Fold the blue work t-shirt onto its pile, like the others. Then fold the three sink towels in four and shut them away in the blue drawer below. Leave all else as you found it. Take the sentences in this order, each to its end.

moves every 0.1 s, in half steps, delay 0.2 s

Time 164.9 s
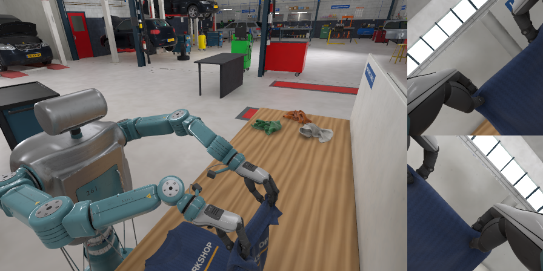C527 R522630341541588478578453458005t505532624i521549625m501554626e411610343 L547630381538588472429547552002t521459623i520441626m507444626e477599472

R460520519499498499500 L459524523500498497500
R463526519499498499500 L460524522
R466528516499498499500 L464526521499498499500
R467528515 L464528521
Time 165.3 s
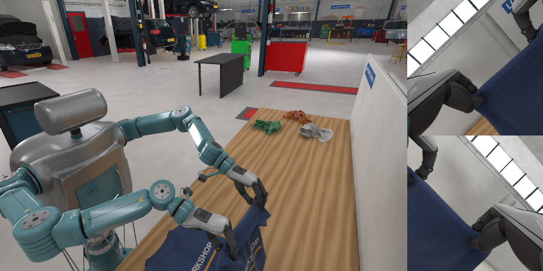C527 R514635345543587478578451460005t505532624i521549625m501554626e406612336 L539636385540587472429549551002t521459623i520441626m507444626e479599481

R466528516500498500500 L464530521500496500500
R466530516 L466532519e502504523
R467532515499498499500e482512481 L467532518499498499500
R470530515e482510484 L467532521
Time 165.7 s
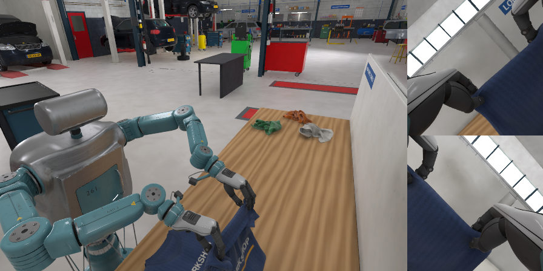C527 R507642348544587478578451461005t505532624i521549625m501554626e402615332 L532642389541587472429549550002t521459623i520441626m507444626e480601487

R469530514500498497500e483512486 L467532521499498499500
R469530516500498497500m504483491 L466532519499498499500
R467534515499498499500 L467534518499498499500
R470534515499498499500 L469534519499498499500
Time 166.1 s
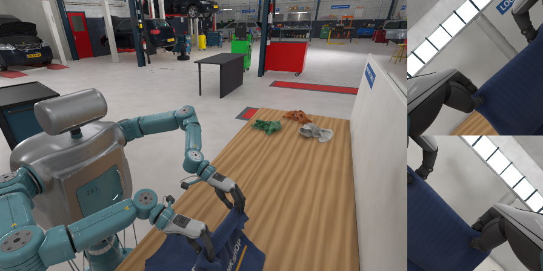C527 R500648352546586478577449462005t505532624i521549625m501554626e398618329 L525648393542586471429551549002t521459623i520441626m507444626e481604491

R469534514 L469534519499498496500
R469532514499500499500 L467534518
R470534515497498497500 L467534518499498499500
R470534515 L469534519499498499500e501516507
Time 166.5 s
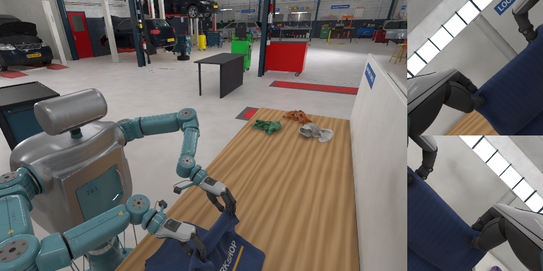C527 R494655355547585478577448463004t506533624i521548625m507555627e396623327 L518655397544585471430553548002t521459623i520441626m507444626e481609494

R469534514499498499500 L470534518497498497500
R469532514500498497500 L469534516
R471534514e490516496 L469534516499498499500
R476530512499498499500 L473530515500496497500
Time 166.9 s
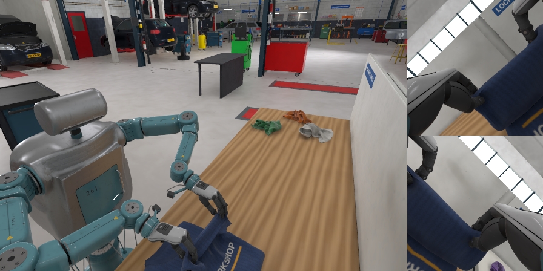C527 R488662358549584477576446465004t506533624i521548625m507555627e393628325 L511662400545584470430555546002t521459623i520441626m507444626e482613495

R480524511 L479526515
R484520507499500499500 L483520511
R489514505 L489514508
R494506503 L494508506499500499500
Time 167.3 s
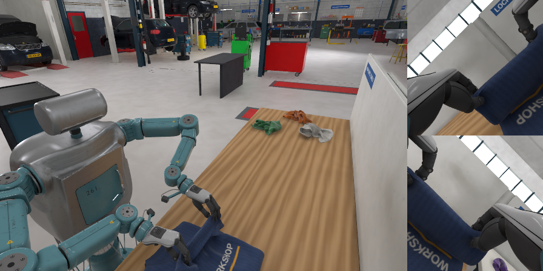C527 R483668361551583477576444465004t506533624i521548625m507555627e392631325 L506668403547583470430556545002t521459623i520441626m507444626e482617496

R497502500
hold
hold
hold
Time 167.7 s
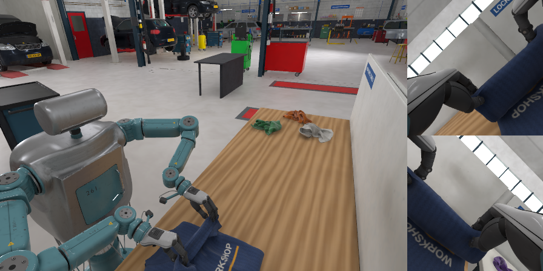C527 R482670361551583477575444465004t506533624i521548625m507555627e392632325 L505670404547583470430556545002t521459623i520441626m507444626e482618496

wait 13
R496504501499498499500 L497506503
R491512503497498497500 L491512506499498499500
R486522505497498497500 L483520508497498497500e500514494
R481528507496498496500 L477528511497498494500e500520492
R477534508497496494500 L474532514496496493500e500526492
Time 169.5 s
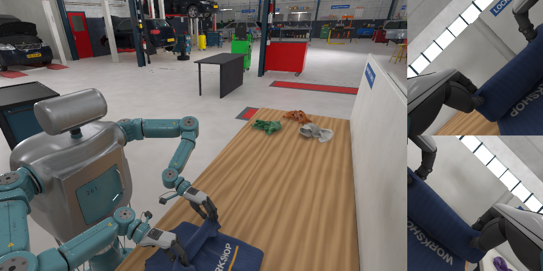C527 R480671362552582477575443466004t506533624i521548625m507555627e391634325 L503671404548582470430557544002t521459623i520441626m507444626e482620496

R474536511497496494500 L471536514496496493500
R471536514497498494500e491524503 L470538515497498494500
R471536514497500494500e494524506 L471536516499500496500
R473532512499500496500e494522506 L474530514497500497500
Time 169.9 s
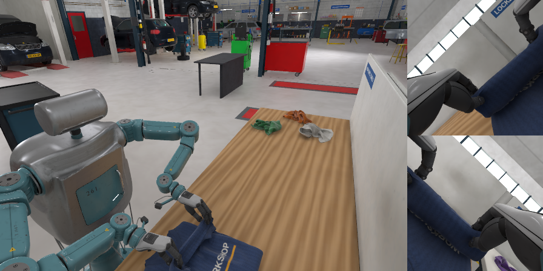C527 R476678364556579476573439469004t506533624i521548625m507555627e389639325 L498678407552579468432561541002t521459623i520441626m507444626e482626494

R477526511497500497500 L479526512497500497500
R483520508 L484520510
R487514507499500499500 L489516508
R491510503 L493508504
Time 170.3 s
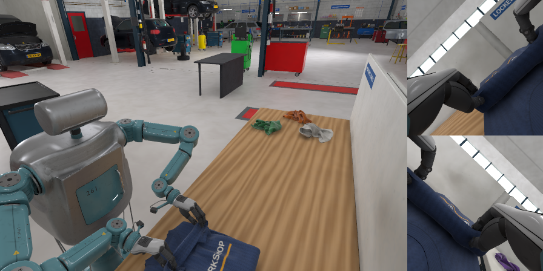C527 R471684367559577475571436470004t506533624i521549625m507555627e388643326 L493684409554577467434564540002t521459623i520441626m507444626e481631494

hold
L500502500500500500500
hold
hold
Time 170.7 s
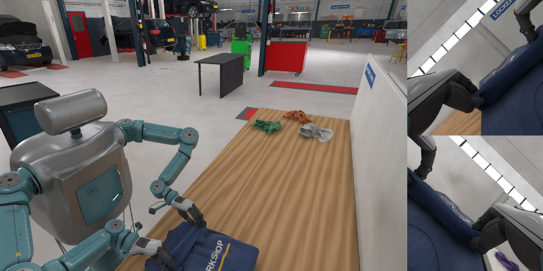C527 R470685367559576474570435470004t506533624i521549625m507555627e388644326 L492685410554577467434564540002t521460623i520441626m507443626e481632494

hold
R500500500501498504500t513541481 L499500501501500501500m498514493
R499500501504498507500t511530489i498486493m498490494 L499500501504500504500t498479490i500517493m498507496
R497498500504500510500t509505498i500511501m498508498 L499498501507500507500t496503499i501498498m498493499
R497496500504500513500t508487501i500522501m498515499 L499496501507500510500t495520501i501485500m500486499
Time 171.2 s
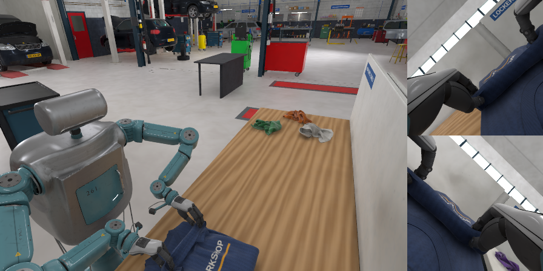C527 R470685367558577475571437470005t506533624i521549625m507555627e388644326 L492686410554577467434563540002t520460623i520441626m505443626e481632494

R499494501505500514500t508483500i498524499m498515498 L499492501507500513500t495522501i501483500m500484499
R499492501507500516500t505482500i497521498m498517499 L499492501508500514500t496522500i500483500m500483499
R499492501507500516500t502492499i499511498m499509499 L497492500508500514500t498510500i500493500m500492500e504474501
R499492501507500516500t500499500i500503500m500504500 L497492500508500514500t500502500i500499500m500497501
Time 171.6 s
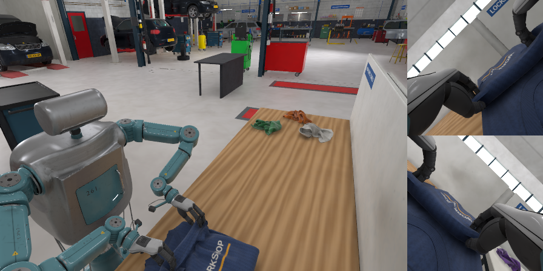C527 R469685368551583478576445467034t515521625i522571626m504570625e388641325 L491685411548583471429556543034t516477624i521427625m504429625e481629495

R497494503505500514500i501498500e504478496 L497494500507500513500m500501501
R497494503505498511500i500497501m500499500 L497494500505500511500i500502500
R497496503503498509500m500499500 L499496501506500509500m500501500
R500498500503500506500
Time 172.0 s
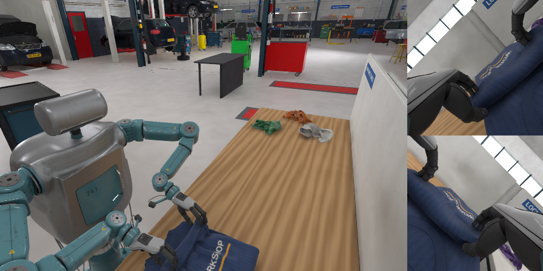C527 R468684368542589482582454465044t516517624i521577625m504576625e388637324 L490684411539589476424546546044t515483624i521424625m504424625e482624495

L500498500503500503500
hold
hold
hold
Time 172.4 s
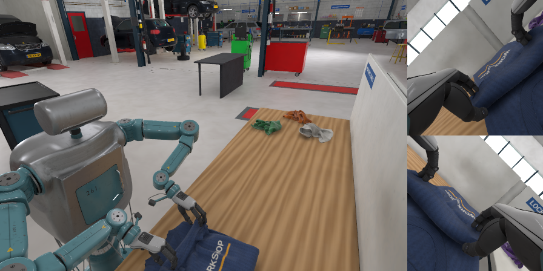C527 R468683368539591484584458464043t516518625i521575625m504576625e389637324 L490683411536591478423542548043t515482624i521425625m504424625e482623496

hold
hold
hold
R499500499 L499502499
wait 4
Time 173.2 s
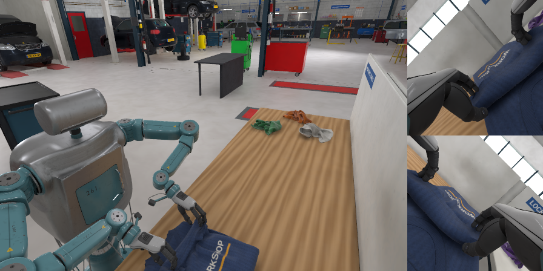C527 R467683368539591484583458464043t516518625i521575625m504576625e388637324 L490683411536591478423542548043t515482624i521425625m504424625e482623495

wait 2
R496492501501502504500t500498500i500503500m500502500 L497492500501500504500t500502500i500497500m500497500
R494484503504502510500t500492500i500508500m500508500 L494484503503500509500t500508500i500492500m500492500
R493476504507500516500t500487500i500514500m500513500 L494474503507500513500t500513500i500486500m500487500
R494470503508500520500m500512500 L494470503511500517500i500489500m500489500
R497468500508500523500 L496468499512500521500
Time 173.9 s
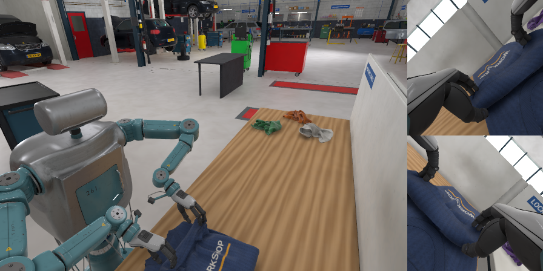C527 R466681369533593486586464463056t515512625i521582626m504582625e389634324 L489681411531593481420536548056t515488624i521417625m504418625e482620496

R501468496509500524500 L501468496514500523500t500503500
R510470490511500526500 L510470490515500524500e499456493
R516474488511500526500e513462502 L516474485515500524500
R520480486511500523500 L520478483512500521500
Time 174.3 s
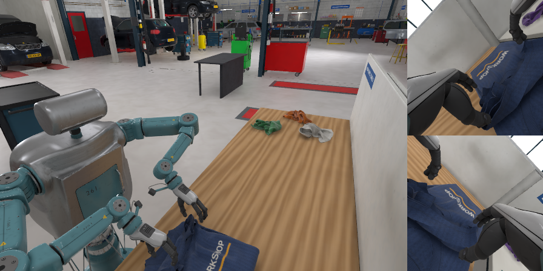C527 R466674368516598493590483461070t515505625i521589626m504590625e390627323 L488674411515598491416518551069t515495624i521411625m504411625e482612496

R520484486508500517500 L520484486511500517500
R517488486505500514500 L516488488507500513500
R513492490504500510500 L512494489506500509500
R509496494 L509498494
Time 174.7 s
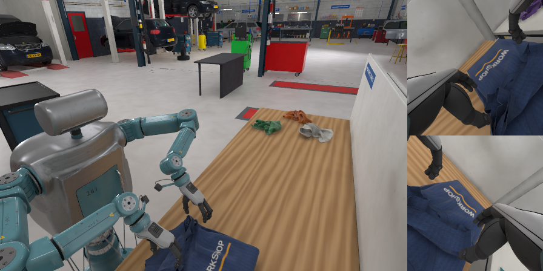C527 R469671365502600499592498460070t515505625i521589626m504590625e393622324 L491670408502600498415502552070t515496624i521411625m504411625e481608493

hold
hold
hold
R503502497501502504500 L504500496501500504500
R509500494504502510500 L509500492506500509500
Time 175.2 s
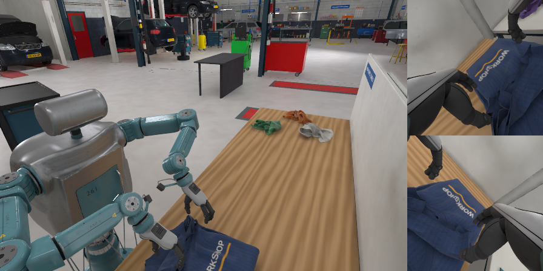C527 R470670365500600500592500460070t515505625i521589626m504590625e393622324 L492670407500600500415500552070t515496624i521411625m504411625e481608492

R514500492507500516500 L513500488508500514500
R516502488510500519500 L514502486511500517500
R516502488510500521500 L514504489512500521500
R514504489509500524500 L512504489514500523500e496496467
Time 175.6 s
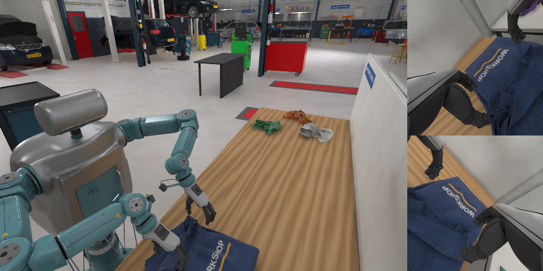C527 R472670364491600504591509460070t515505625i521589626m504590625e396621326 L494670406493600504415492552070t515496624i521411625m504411625e481608488

R510506493511500526500 L509504492515500524500
R506508494509500524500 L507506493514500523500
R503518497510500521500 L503518497511500520500
R501526501508500517500 L500526500510500516500
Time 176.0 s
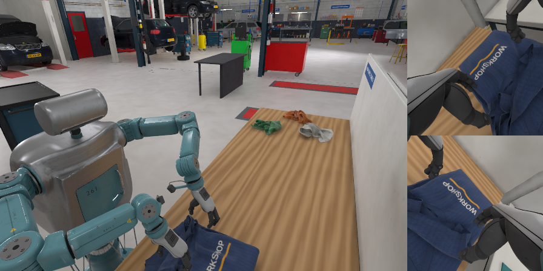C527 R474671362474596511588529461070t515505625i521589626m504590625e401621331 L496671404476596515418472550070t515496624i521411625m504411625e480608481

R499530501505500514500 L499530501507500513500
R496526501504500510500 L496526501506500509500
R497518500 L497516503
L500506500501500501500
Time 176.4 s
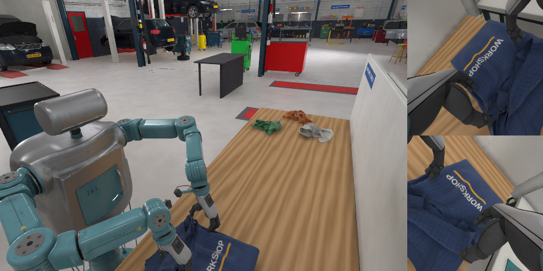C527 R473676362462591516583541463070t515505625i521589626m504590625e404623334 L495676404465591521422459548070t515496624i521411625m504411625e480612478

hold
hold
hold
R494498503 L494500503
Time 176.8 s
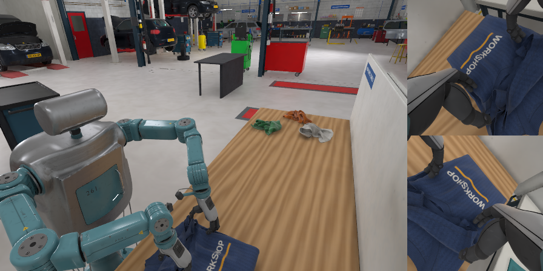C527 R473678362461591517583542463070t515505625i521589626m504590625e404624334 L495677404464591522423458548070t515496624i521411625m504411625e480613477

R487498507 L487498507501500499500
R480498511500498500500 L481498510
R476500512 L476500512
R473500515e486494486 L470500515
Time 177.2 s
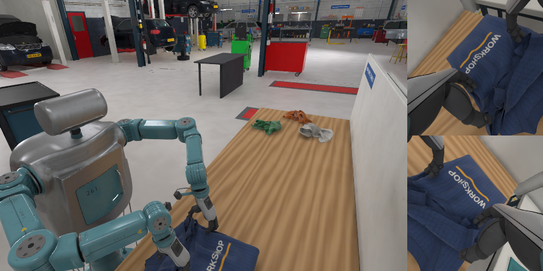C527 R471677363461591517583542464070t515505625i521589626m504590625e403624332 L493677405464591522423458547070t515496624i521411625m504411625e480612478

R470500518 L467500518
R467500518 L467500518e501486521
R464500518 L467500518
R466502516 L466500516
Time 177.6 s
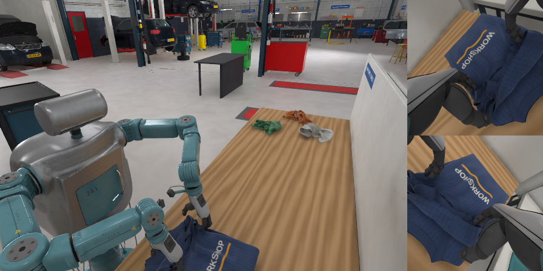C527 R464677367461591516583542464070t515505625i521589626m504590625e400623329 L486677409464591522422458547070t515496624i521411625m504411625e481611483

R469502516 L467502518
R471502514 L473504515
R476502512 L476504512
R481502510 L481502510
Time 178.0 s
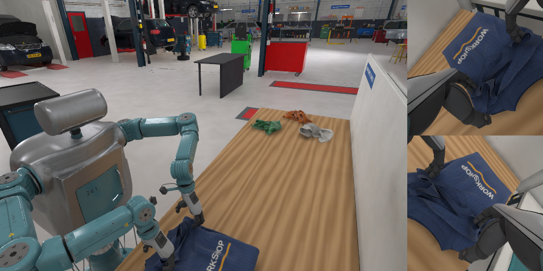C527 R457678370461591517583542464070t515505625i521589626m504590625e396624327 L479678412464591522423458547070t515496624i521411625m504411625e481610486

R487502507 L487502507
hold
hold
hold
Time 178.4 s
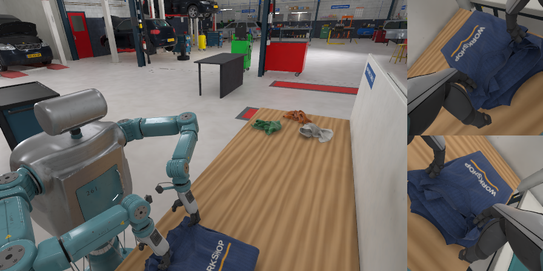C527 R455678372461591517583542464070t515505625i521589626m504590625e395624326 L476678414464591522423458547070t515496624i521411625m504411625e481610487

R500500500
hold
L497500500
R494502503 L494500503
R487504504 L490500507
R480504508 L484500510
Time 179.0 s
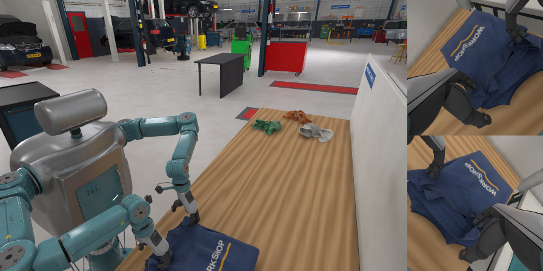C527 R454678372461591517583542464070t515505625i521589626m504590625e395624326 L476678414464591522423458547070t515496624i521411625m504411625e481610487

R474504511 L479502512
R471506514 L477502514
R470506512 L477500514
R473506512 L477500514
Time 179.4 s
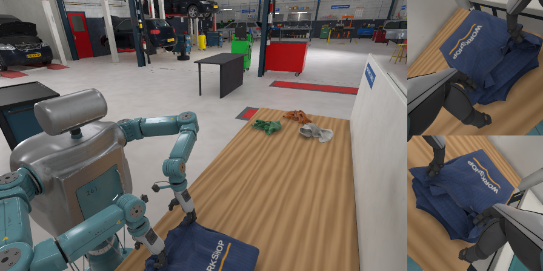C527 R449679374461591517583542464070t515505625i521589626m504590625e393625325 L472679417464591522423458547070t515496624i521411625m504411625e481610489

R473504512 L477500514
R471504514 L477498514
R473502512e492496494 L477496514
R474502511 L479496512
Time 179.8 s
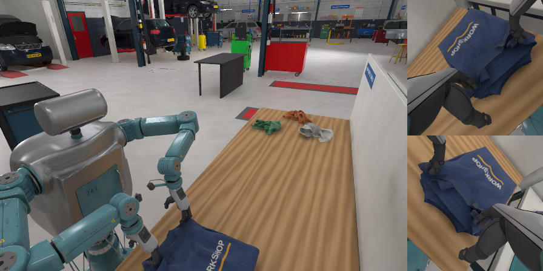C527 R443680377461591517583542464070t515505625i521589626m504590625e391626324 L467678420464591522423458547070t515496624i521411625m504411625e482609491

R477502511 L483496511
R481502510 L486496508e499490501
R487502507 L489496505
R493500501 L494498503
